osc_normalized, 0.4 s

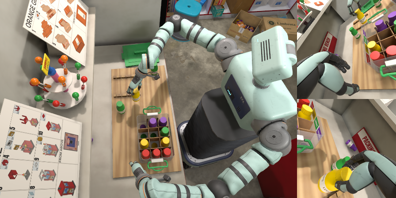R 548 -223 166, 0 0 -100, 90 43 0, 30, tips 13 18 104, 18 60 105, 3 61 105. L 624 197 215, 0 0 -100, -41 91 0, 40, tips 12 -13 105, 18 -65 106, 4 -66 105. Base. Camera 617 286 1109, -12 -42 -90, -97 25 1

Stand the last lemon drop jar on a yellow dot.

[-0.042, 0.332, 0.432, 0.006, 0.008, 0.043, 0.63, 0.000, 0.000, 0.000, 0.000, 0.000, 0.000, 0.000, 0.000, 0.000, 0.000, 0.000, 0.000, 0.000, 0.000, 0.000, 0.00, 0.000, 0.000, 0.000, 0.000, 0.000, 0.000, 0.000, 0.000, 0.000, 0.000, 0.000, 0.000]
